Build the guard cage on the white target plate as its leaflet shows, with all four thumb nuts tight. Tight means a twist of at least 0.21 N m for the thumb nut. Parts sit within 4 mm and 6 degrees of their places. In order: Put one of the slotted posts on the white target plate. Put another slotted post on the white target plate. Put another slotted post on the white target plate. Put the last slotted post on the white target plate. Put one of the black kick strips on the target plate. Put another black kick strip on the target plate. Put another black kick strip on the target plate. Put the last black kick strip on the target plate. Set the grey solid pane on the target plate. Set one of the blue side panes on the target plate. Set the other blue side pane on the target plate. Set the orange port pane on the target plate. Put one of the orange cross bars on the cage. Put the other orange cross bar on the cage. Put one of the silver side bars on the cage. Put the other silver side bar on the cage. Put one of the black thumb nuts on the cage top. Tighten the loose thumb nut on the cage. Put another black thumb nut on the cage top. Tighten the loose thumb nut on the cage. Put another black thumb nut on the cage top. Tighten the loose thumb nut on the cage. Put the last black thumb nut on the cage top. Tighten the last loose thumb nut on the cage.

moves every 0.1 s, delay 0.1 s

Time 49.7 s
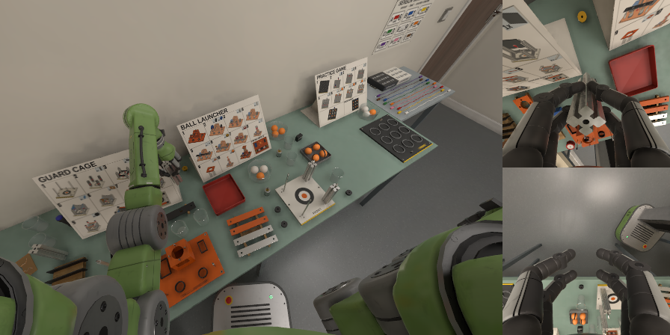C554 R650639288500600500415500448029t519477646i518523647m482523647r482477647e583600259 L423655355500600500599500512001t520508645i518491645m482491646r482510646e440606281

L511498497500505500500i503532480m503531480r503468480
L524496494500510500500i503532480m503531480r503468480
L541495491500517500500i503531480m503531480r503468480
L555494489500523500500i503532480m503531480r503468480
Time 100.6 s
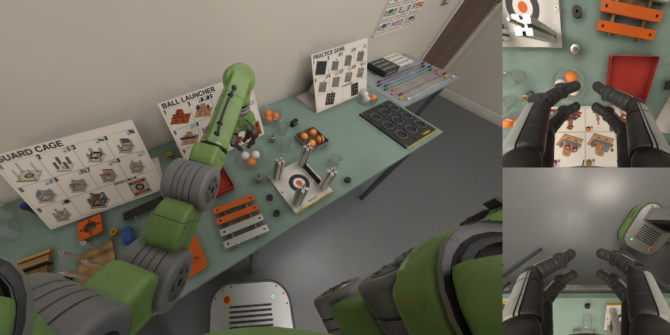C554 R651636288500600500415500448029t519477646i518523647m482523647r482477647e586599259 L493636371501600499413501450017t518516647i518484647m482483647r482517647e472589299

hold
hold
hold
hold
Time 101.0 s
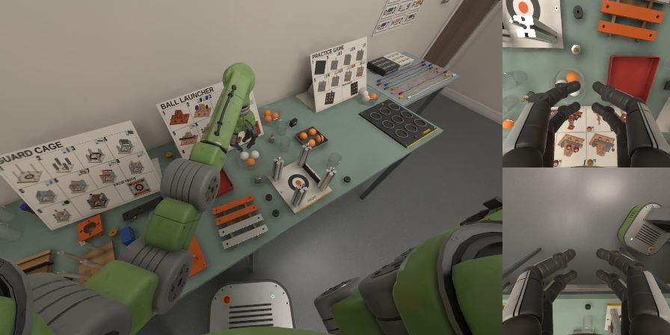C554 R650637288499600500415499448029t519477646i518523647m482523647r482477647e582599259 L492636371500600499413500450017t518516647i518484647m482483647r482517647e468589299

hold
hold
hold
hold
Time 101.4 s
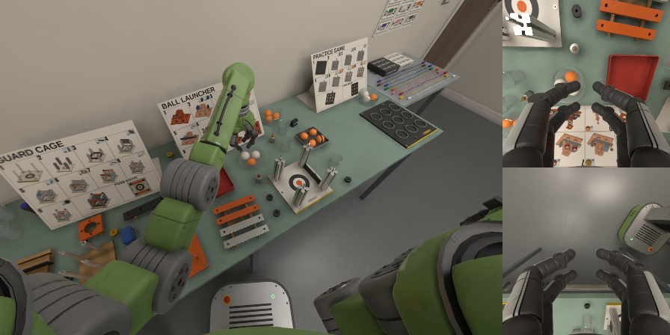C554 R650636288500600500415500448029t519477646i518523647m482523647r482477647e583599259 L492636371501600499413500450017t518516647i518484647m482483647r482517647e470589299

L491500496500498500500
L479500492500495500500
L462501486500491500500
L448502482500488500500
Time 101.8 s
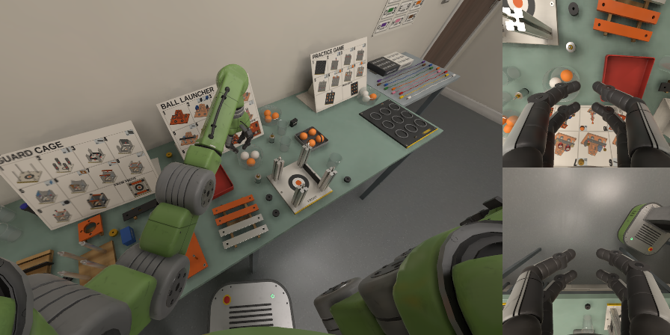C554 R650637288500600500415500448029t519477646i518523647m482523647r482477647e582599259 L488636370500600499415500447017t518516647i518484647m482483647r482517647e466590297

L440503479500486500500
L437503479500485500500
L437503480499485500500e474508480
L436504480499486501500e476507483
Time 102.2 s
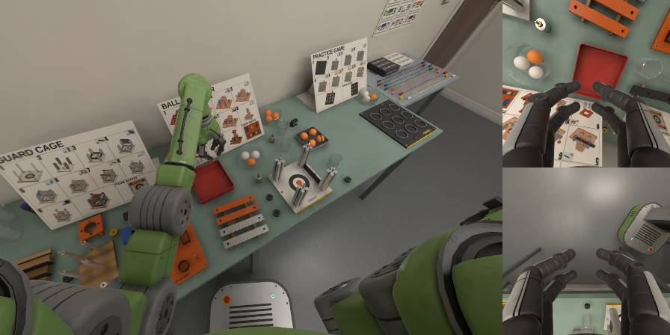C554 R650637288500600500415500448029t519477646i518523647m482523647r482477647e583599259 L461638361501600501429501429017t518516647i518484647m482483647r482517647e456594287

L436504480499486501500e477505484
L436503480499486500500e477504486
L435503480499487500500e478504489
L435503480500488501500e478504490
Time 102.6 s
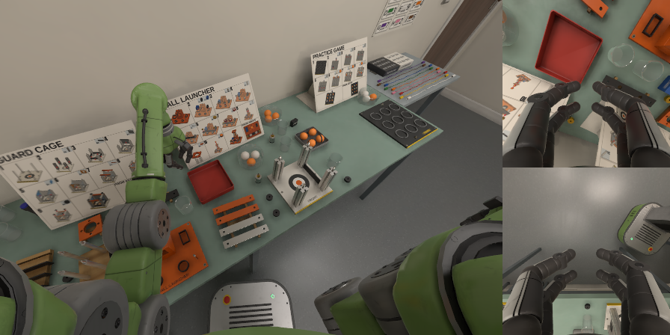C554 R650637288500600500415500448029t519477646i518523647m482523647r482477647e583599259 L437639354501600500444501417017t518516647i518484647m482483647r482517647e445597280

L437502479500488501500e479503491
Re500499500 L438502476499488501500e479504493
L438502474499488501500
L440503471500488501500
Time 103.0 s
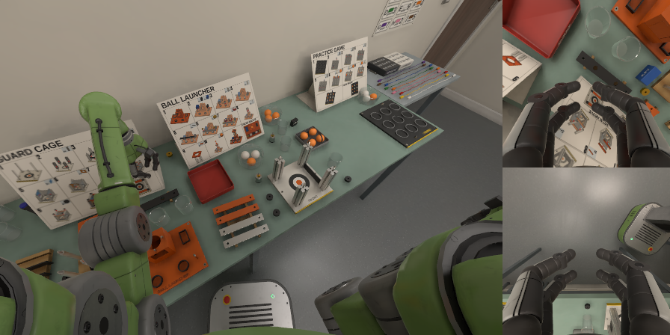C554 R650636288500600500415500448029t519477646i518523647m482523647r482477647e583598259 L410640345501600500459500409017t518516647i518484647m482483647r482517647e436598276

R499499499 L442502467500489501500
L444502464500489501500
L446502461500488501500
L448503459500488501500
